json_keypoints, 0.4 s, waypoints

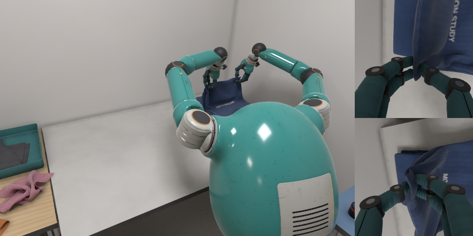R 702 -271 1022, 50 12 -86, -83 -19 -52, 2, tips 0 -11 145, 12 8 145, -12 8 146. L 656 -60 1021, 51 -4 -86, -84 -24 -49, 1, tips 0 13 144, 12 -6 146, -12 -4 147. Base. Camera -564 496 1531, 84 -26 -48, -28 -96 3
{"right": {"points": [641.5, -284.9, 1125.1, 711.0, -268.7, 1028.0, 692.5, -273.0, 1016.6], "thumb": [0.0, -11.2, 145.0], "index": [11.5, 8.4, 145.5], "middle": [-11.5, 7.6, 145.7]}, "left": {"points": [595.1, -56.1, 1123.7, 647.5, -63.0, 1015.5, 665.1, -57.8, 1025.7], "thumb": [0.0, 13.2, 144.4], "index": [11.5, -5.8, 146.3], "middle": [-11.5, -4.2, 146.7]}, "base": [0.0, 0.0, 0.000]}

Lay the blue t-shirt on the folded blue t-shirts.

{"right": {"points": [741.0, -258.6, 1017.6, 825.4, -239.2, 933.9, 810.7, -242.5, 920.7], "thumb": [0.0, 18.9, 126.1], "index": [11.5, -14.8, 133.5], "middle": [-11.5, -15.3, 133.6]}, "left": {"points": [694.8, -18.8, 1015.6, 764.9, -32.1, 918.7, 779.9, -27.0, 930.9], "thumb": [0.0, -16.8, 126.9], "index": [11.5, 18.0, 132.6], "middle": [-11.5, 21.0, 132.1]}, "base": [0.2, 0.0, 0.000]}
